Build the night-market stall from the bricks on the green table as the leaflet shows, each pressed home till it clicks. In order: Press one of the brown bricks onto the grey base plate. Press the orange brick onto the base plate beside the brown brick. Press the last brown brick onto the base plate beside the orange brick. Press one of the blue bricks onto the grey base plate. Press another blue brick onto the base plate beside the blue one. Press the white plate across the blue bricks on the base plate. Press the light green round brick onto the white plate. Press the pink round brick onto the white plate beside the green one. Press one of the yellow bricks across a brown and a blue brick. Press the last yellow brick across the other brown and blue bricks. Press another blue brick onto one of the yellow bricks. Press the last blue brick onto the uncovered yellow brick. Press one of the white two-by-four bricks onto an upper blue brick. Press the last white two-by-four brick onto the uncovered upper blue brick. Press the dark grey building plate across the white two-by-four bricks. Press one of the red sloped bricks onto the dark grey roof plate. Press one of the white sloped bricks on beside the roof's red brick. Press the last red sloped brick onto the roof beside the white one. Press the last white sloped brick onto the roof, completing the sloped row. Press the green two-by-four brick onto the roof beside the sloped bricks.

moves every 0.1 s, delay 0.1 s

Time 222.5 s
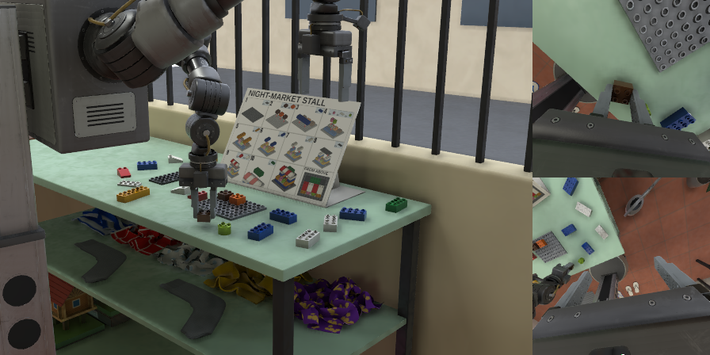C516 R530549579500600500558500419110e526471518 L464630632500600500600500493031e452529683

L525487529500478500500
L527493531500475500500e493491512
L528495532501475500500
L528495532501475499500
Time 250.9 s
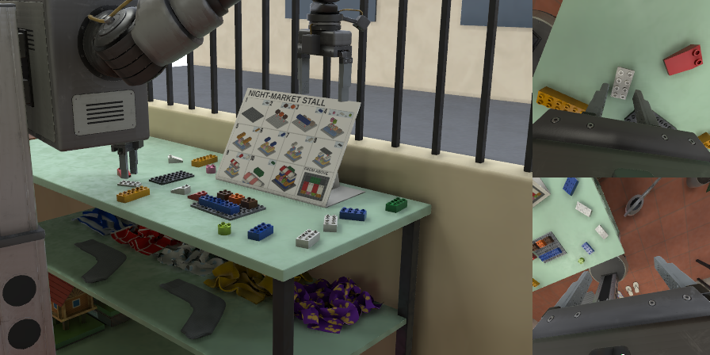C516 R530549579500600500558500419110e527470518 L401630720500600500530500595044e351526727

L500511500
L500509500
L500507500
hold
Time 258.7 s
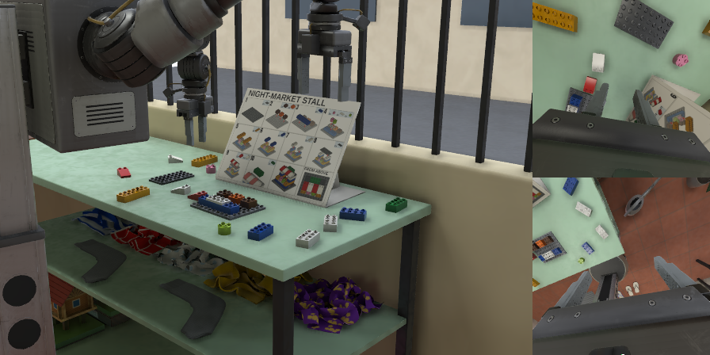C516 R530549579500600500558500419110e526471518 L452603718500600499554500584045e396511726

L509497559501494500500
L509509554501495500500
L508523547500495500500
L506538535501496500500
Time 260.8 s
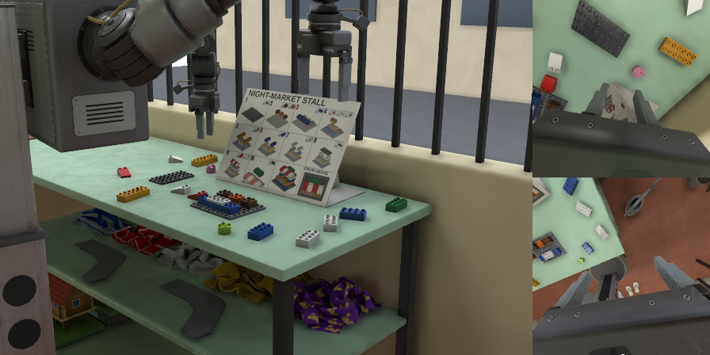C516 R530549579500600500558500419110e526470518 L455603738501600501542499591045e399511725

L496504437
L497509437e507500498
L498512436e519497493
L501512435e524501492
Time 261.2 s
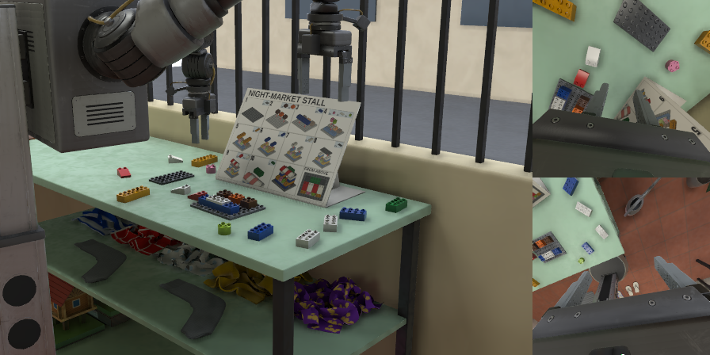C516 R530549579500600500558500419110e526470518 L454604712500600501542499591045e401510724

L504512436e529508490
L506512438e536510485
L509512438e541511481
L511512438e546512474
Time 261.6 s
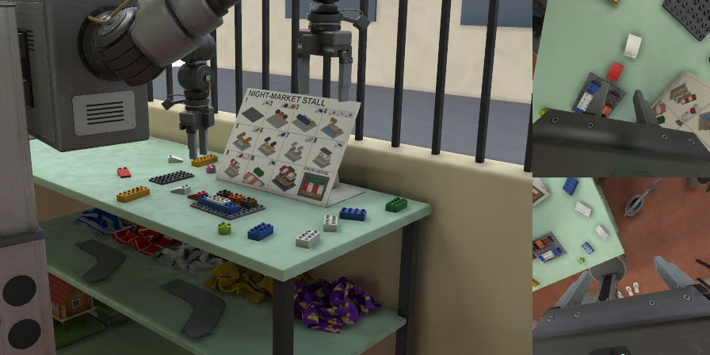C516 R530549579500600500558500419110e526470518 L455608688500600501542499591045e411513720

L514512439
L517511440
L519511440
L520512441
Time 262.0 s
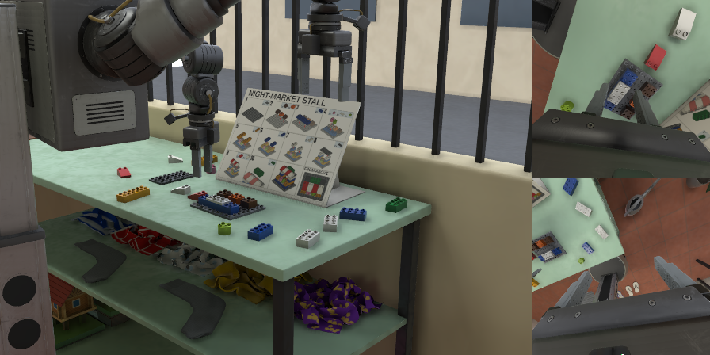C516 R530549579500600500558500419110e527470518 L461614662500600500542500591045e431519708

L522512441e542512452
L522513442
L521514445
L520515449
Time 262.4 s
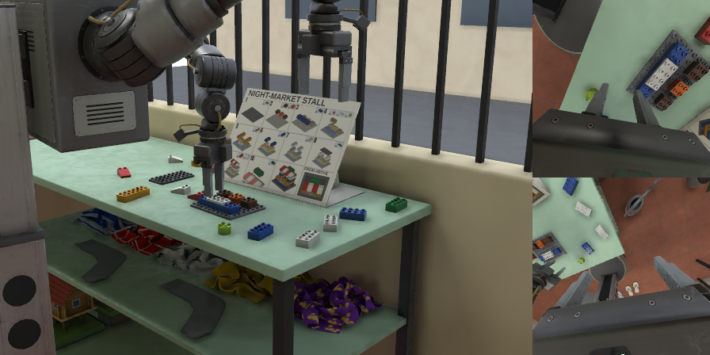C516 R530549579500600500558500419110e526471518 L470619637500600500542500591045e449525688

L515516462
L508515478
L503509490
hold
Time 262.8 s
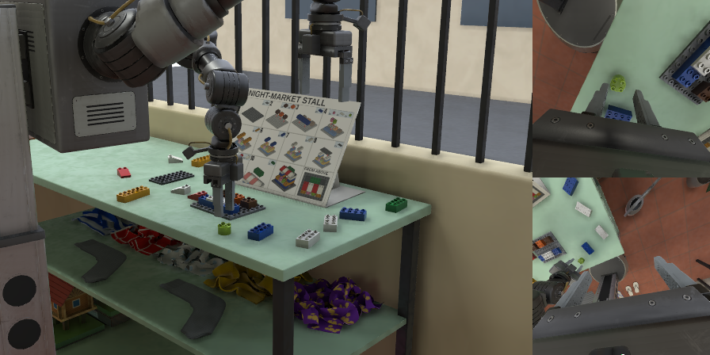C516 R530549579500600500558500419110e526470518 L477626620500600500542500591045e457532671

L500500501
hold
hold
hold
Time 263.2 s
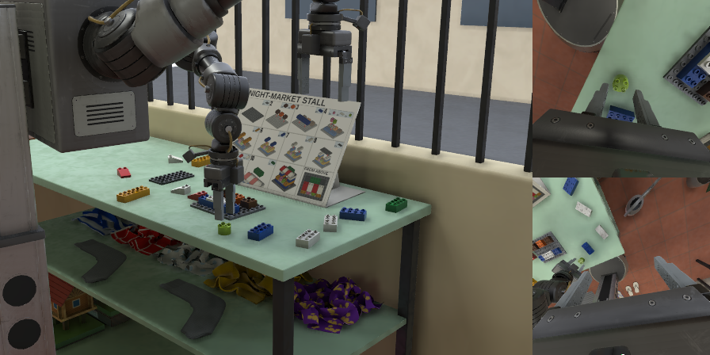C516 R530549579500600500558500419110e526470518 L477626620500600500542500591045e457532671

L499506500500501500500
L498512500500502500500
L498517499
L499517499e500509496
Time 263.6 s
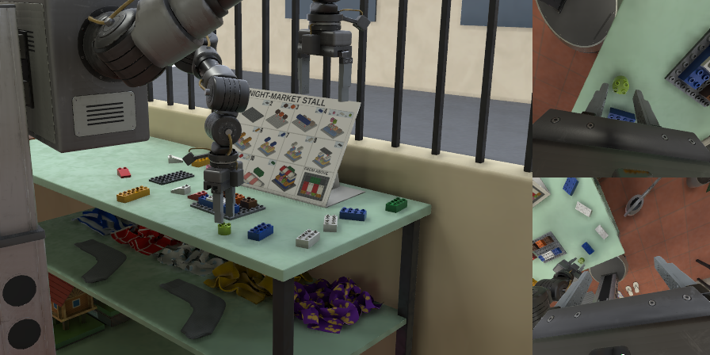C516 R530549579500600500558500419110e526470518 L477629620500600500543500590045e457534671

L500513500
L500508500
hold
L500501500
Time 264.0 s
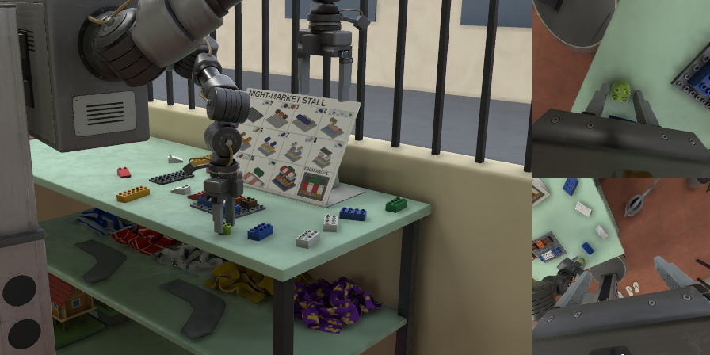C516 R530549579500600500558500419110e526470518 L476635620500600500544500590045e457538670

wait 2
L500500500500500500460
L500500500500500500460
L500500500500500500460
L499500500500500500460
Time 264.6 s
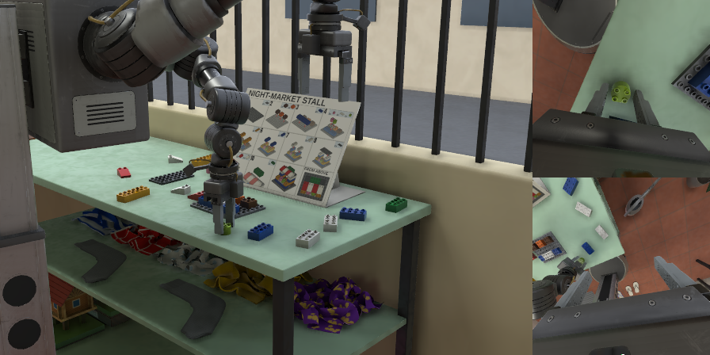C516 R530549579500600500558500419110e526470518 L477635620500600500544500590034e457538670

hold
hold
L500498500
L500490501
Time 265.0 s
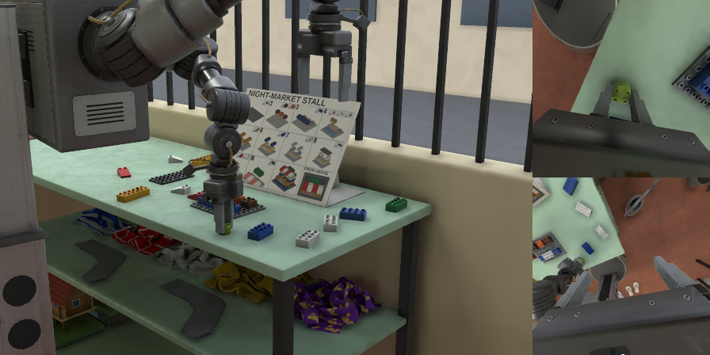C516 R530549579500600500558500419110e526470518 L476635620500600500544500590031e457537670

L500480504500501500500
L498475514500504500500
L497474527500507500500
L496478540500510500500
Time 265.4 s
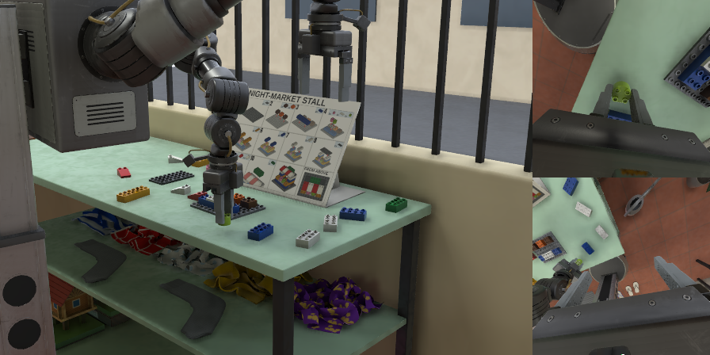C516 R530549579500600500558500419110e526470518 L476628622500600500546500589031e457532673

L496485549500512500500
L495489553500513500500e477481539
L495490553500513501500
L496493546500511501500
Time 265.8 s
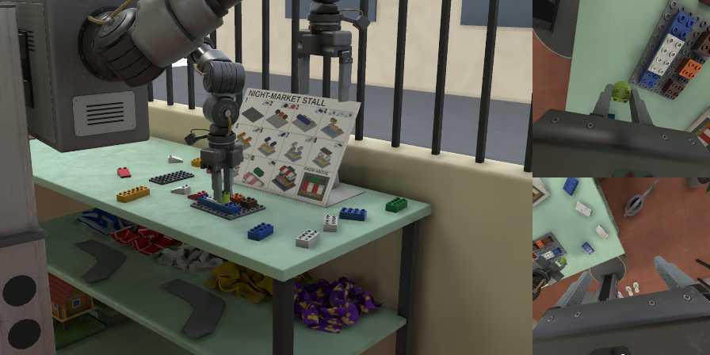C516 R530549579500600500558500419110e526471518 L474620644500600500562500578031e446522693

L496498538500509500500
L498506525501506500500
L499512512501503500500
L500509503
